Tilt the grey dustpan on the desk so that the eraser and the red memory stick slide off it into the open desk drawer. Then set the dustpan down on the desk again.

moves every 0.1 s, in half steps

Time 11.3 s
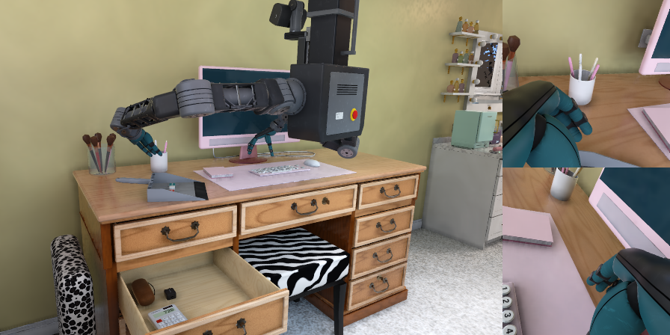C512 R512581707495599488402498522096t515488623i521606624m504606625r487607622e621569707 L407564604557575533548502413044t515483624i521424625m504424625r488423622e458508513

L464510439530522511500
L467510447525518511500
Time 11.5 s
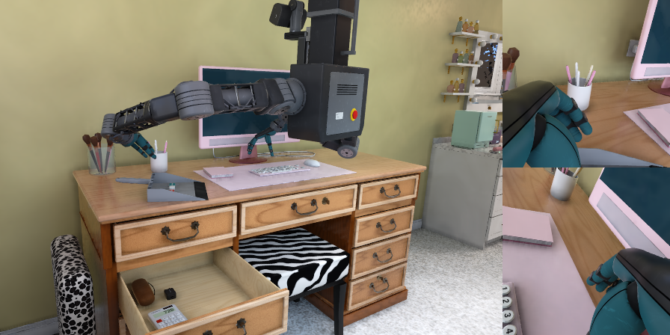C512 R512581707495599488402498522096t515488623i521606624m504606625r487607622e621569707 L403565596557573537539516409044t515483624i521424625m504424625r488423622e457509515

L471510452521516509500
L473514458519516509500
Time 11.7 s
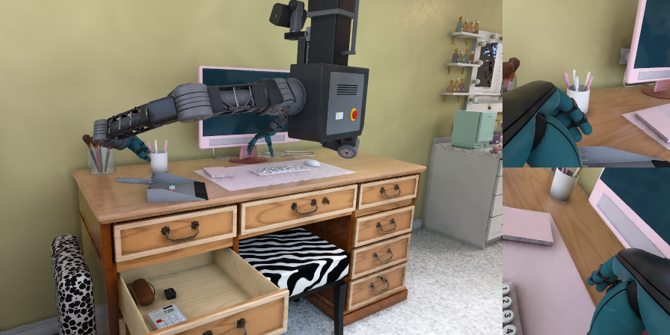C512 R512581707495599488402498522096t515488623i521606624m504606625r487607622e621569707 L400565592556573540535523409044t515483624i521424625m504424625r488423622e456511516

L475528464520514511500
L477542475517512510500
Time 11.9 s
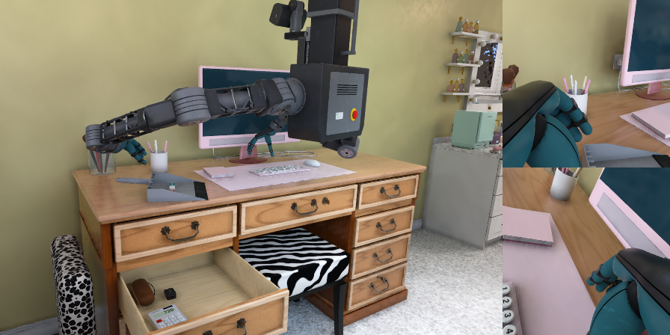C512 R512581707495599488402498522096t515488623i521606624m504606625r487607622e621569707 L397567588556571542528532409044t515483624i521424625m504424625r488423622e454514519

L485548486512508506500
L492540503e491542526
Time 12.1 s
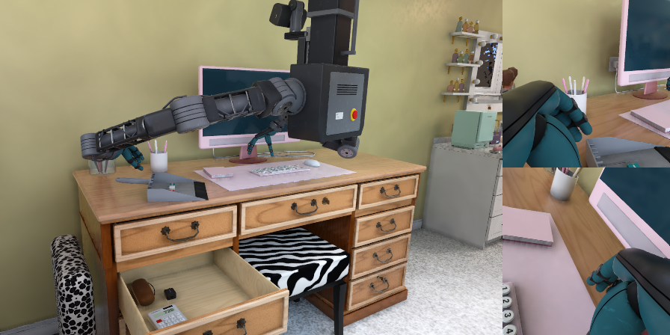C512 R512581707495599488402498522096t515488623i521606624m504606625r487607622e621569707 L395573585556571544524537410044t515483624i521424625m504424625r488423622e452520523

L497520507
L500510503
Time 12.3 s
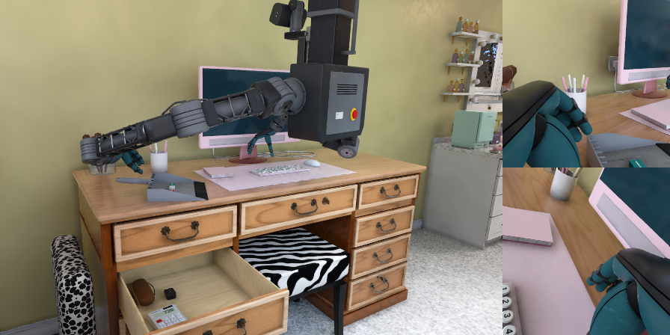C512 R512581707495599488402498522096t515488623i521606624m504606625r487607622e621569707 L395575586556571544524537410044t515483624i521424625m504424625r488423622e452523524

hold
hold
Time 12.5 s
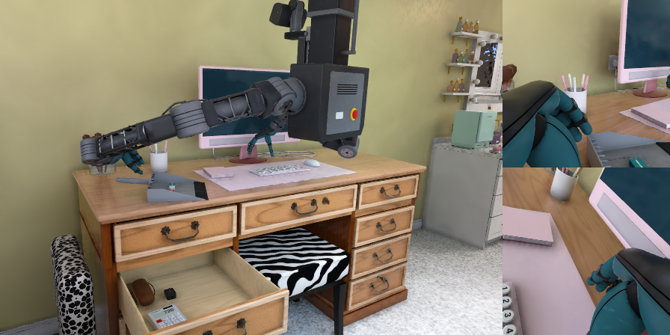C512 R512581707495599488402498522096t515488623i521606624m504606625r487607622e622569707 L395576586556571544524537410044t515483624i521424625m504424625r488423622e452523524

L501502502t500499500i500501500m500501500r500501500
L500512503t500497500r500502500
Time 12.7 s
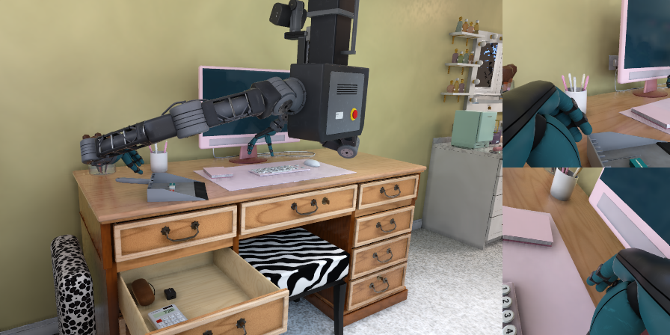C512 R512581707495599488402498522096t515488623i521606624m504606625r487607622e622569707 L395575586556571544524537410044t515483624i521424625m504424625r488423622e452523524

L498526504t500492499i500504499m500502499e495526513
L498542511500502500500t500497500i500501500m500501500e497544524
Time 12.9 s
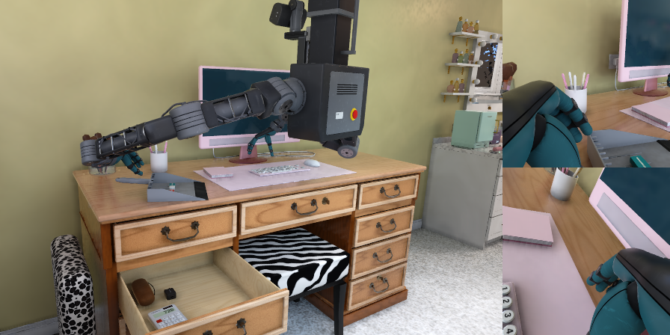C512 R512581707495599488402498522096t515488623i521606624m504606625r487607622e621569707 L395578587556571544524537410040t515480624i521425625m504425625r488425622e452525525

L499554516t500493499i500504500m500503500e500556532
L499558520t500503501i500499501m500500501
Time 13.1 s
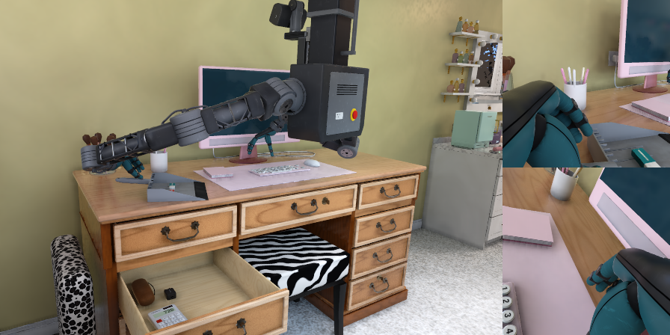C512 R512581707495599488402498522096t515488623i521606624m504606625r487607622e621569707 L395583588556571543523537410036t515477624i521426625m504426625r488425622e452530528

L498556521
L498544518500500500500m500499500e498538536
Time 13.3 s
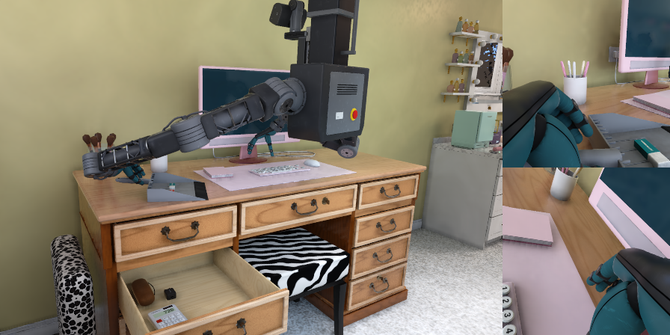C512 R512581707495599488402498522096t515488623i521606624m504606625r487607622e621569707 L395589590556570543523537410038t515479624i521426625m504426626r488425622e451535532

L498532514e501534529
L500520507t500501500
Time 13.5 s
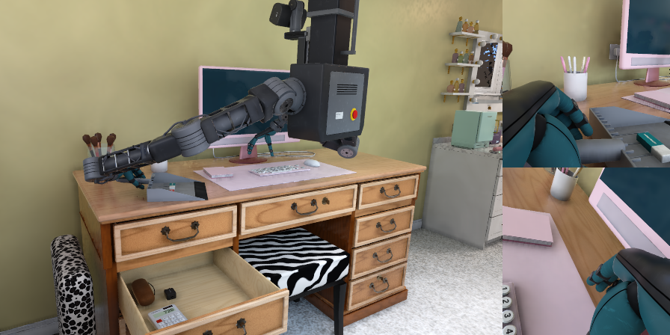C512 R512581707495599488402498522096t515488623i521606624m504606625r487607622e621569707 L395593592556570544523537410040t515481625i521426626m504426625r488425622e452539535

hold
hold
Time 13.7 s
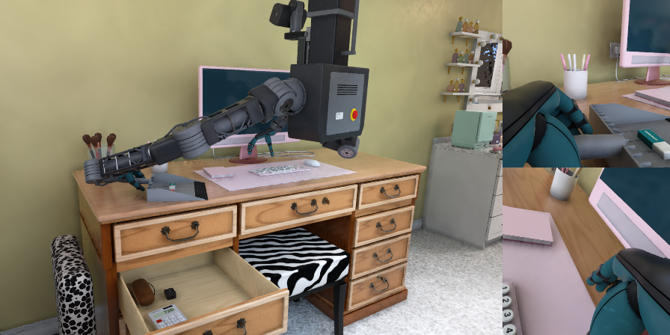C512 R512581707495599488402498522096t515488623i521606624m504606625r487607622e621569707 L395594592556570544523537410040t515481625i521426626m504426625r488425622e452539536

hold
Lt500499500
Lt500494500i500506500m500505500r500505500
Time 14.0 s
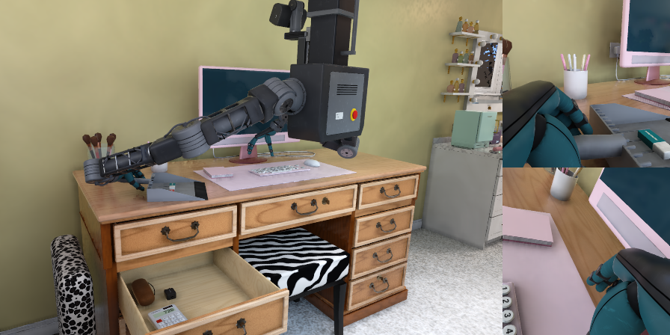C512 R512581707495599488402498522096t515488623i521606624m504606625r487607622e621569707 L394594592556570543523537410041t515481625i521426626m504426625r488425622e452539536

hold
Lt500495500i500506500m500505500r500505500
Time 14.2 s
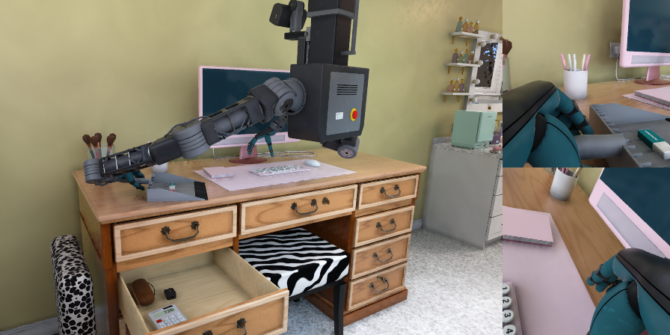C512 R512581707495599488402498522096t515488623i521606624m504606625r487607622e621569707 L395594592556570543523537410035t515478625i521429626m504428625r488428622e452539536

Lt500495500i500506500m500505500r500505500
Lt500495500i500506500m500505500r500505500
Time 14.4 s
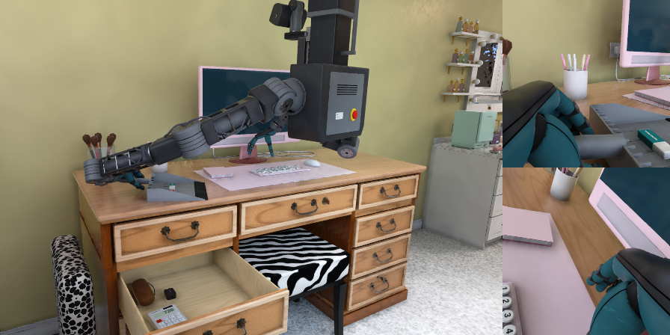C512 R512581707495599488402498522096t515488623i521606624m504606625r487607622e621569707 L394594592556570543523537410027t515474625i521433626m504432625r488431622e452539536

Lt500495500i500506500m500505500r500505500
Lt500500499i500506500m500505500r500505500
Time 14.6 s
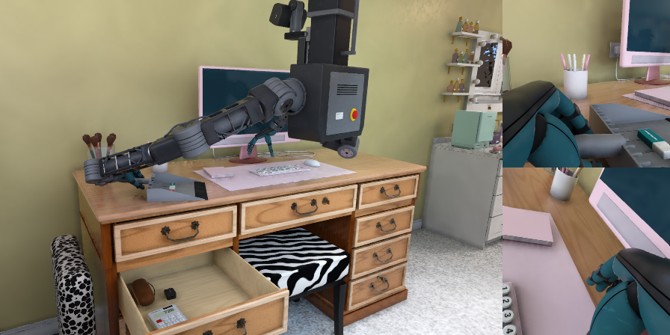C512 R512581707495599488402498522096t515488623i521606624m504606625r487607622e621569707 L395594592556570543523537410021t515472625i521437626m504435625r488435622e452539536

Lt500501500i500506500m500505500r500505500
Li500506500m500505500r500505500
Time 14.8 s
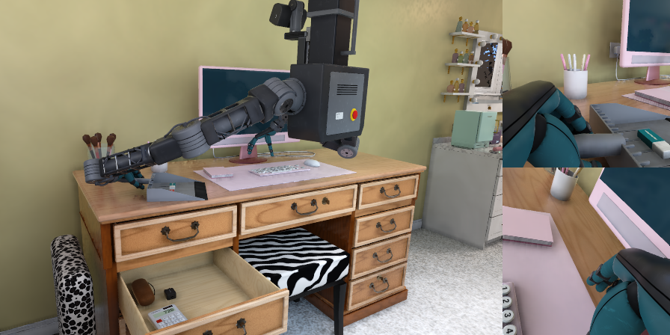C512 R512581707495599488402498522096t515488623i521606624m504606625r487607622e621569707 L395594592556570543523537410018t515472624i521441626m504438625r488438622e452539536

Li500507500m500505500r500506500
Li500507500m500505500r500506500
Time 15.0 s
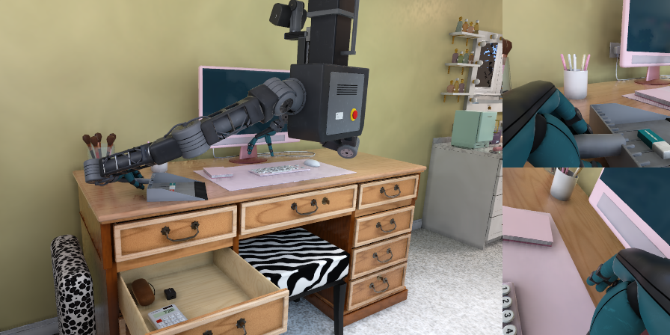C512 R512581707495599488402498522096t515488623i521606624m504606625r487607622e621569707 L394594592556570543523537410015t515473625i521444626m504442626r488441622e452539536

Li500504500m500505500r500506500
Li500502499m500506500r500506500
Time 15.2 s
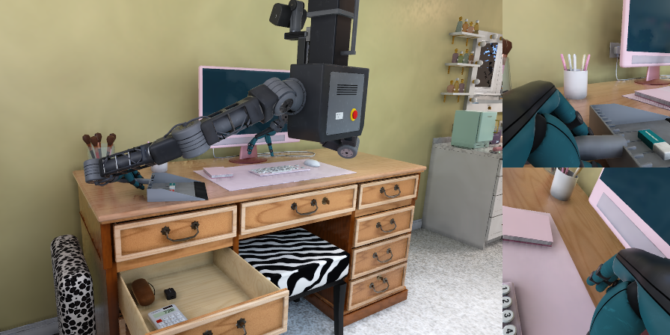C512 R512581707495599488402498522096t515488623i521606624m504606625r487607622e621569707 L394593592556570543523537410014t515474625i521446627m504444626r488444622e452539536

L500500500t501491498i499507497m500502499r500508500
Lt502477493i499515494m500503497
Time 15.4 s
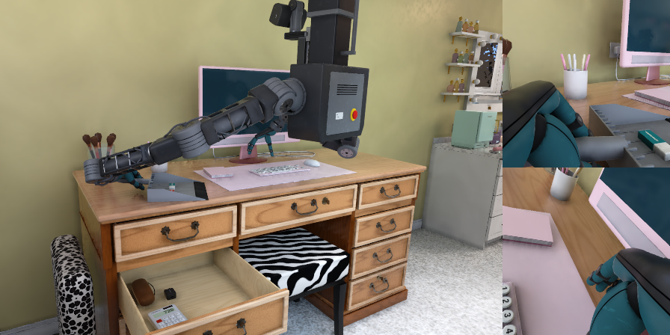C512 R512581707495599488402498522096t515488623i521606624m504606625r487607622e621569707 L394594592556570543523537410012t515475625i521448626m504448625r487449622e452539536

Lt504464486i498519491m500506495
Lt505461484i498521490m500507496
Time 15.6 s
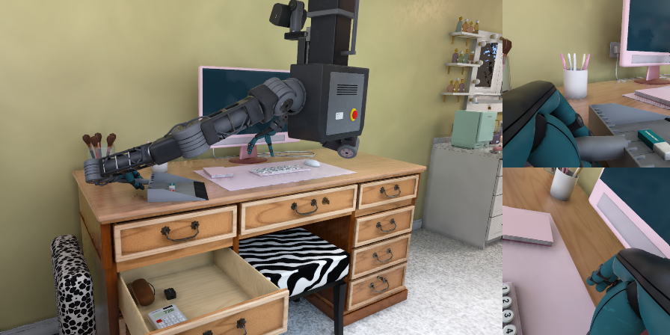C512 R512581707495599488402498522096t515488623i521606624m504606625r487607622e621569707 L395594592556570543523537410006t515471624i522450626m504450623r488453622e452539536

Lt504464485
Lt503471489i497523489m500501500
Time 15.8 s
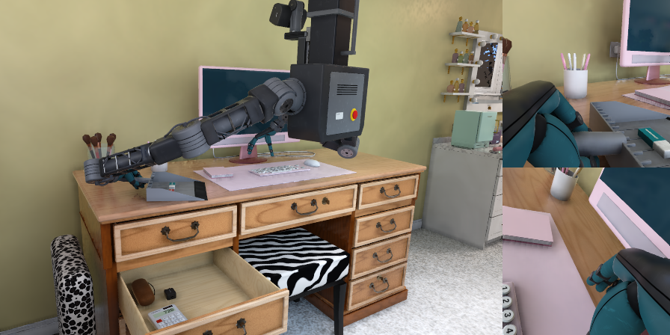C512 R512581707495599488402498522096t515488623i521606624m504606625r487607622e621569707 L395594592556570543523536410000t515465622i521448626m504454620r488453622e452539536

Lt503473489i498522489
L498492501
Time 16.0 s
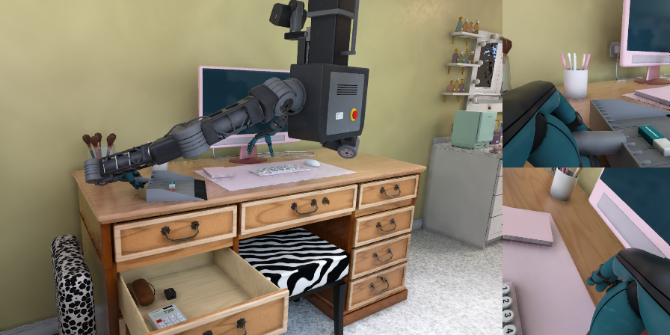C512 R512581707495599488402498522096t515488623i521606624m504606625r487607622e621569707 L395594592556570543523536410000t515466622i521449626m504454621r488453622e452539536

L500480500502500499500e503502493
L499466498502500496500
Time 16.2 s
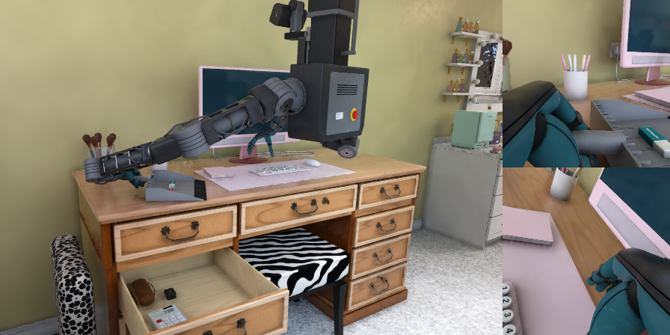C512 R512581707495599488402498522096t515488623i521606624m504606625r487607622e621569707 L394592592556570543524537410000t515464622i521449626m504454621r488453622e452539535

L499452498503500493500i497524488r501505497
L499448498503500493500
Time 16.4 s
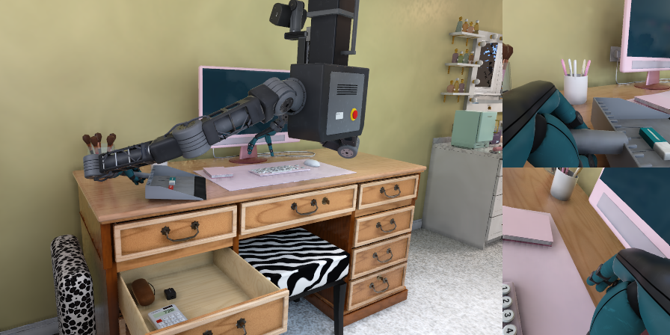C512 R512581707495599488402498522096t515488623i521606624m504606625r487607622e621569707 L394588592558569544524537410000t513463621i521451625m504454621r488454621e452538534

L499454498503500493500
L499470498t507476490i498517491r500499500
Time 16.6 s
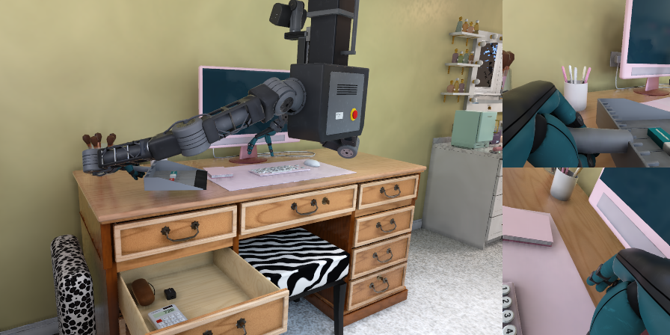C512 R512581707495599488402498522096t515488623i521606624m504606625r487607622e621569707 L394584592558568544525537410000t512462621i521455623m504453621r488457619e452536532

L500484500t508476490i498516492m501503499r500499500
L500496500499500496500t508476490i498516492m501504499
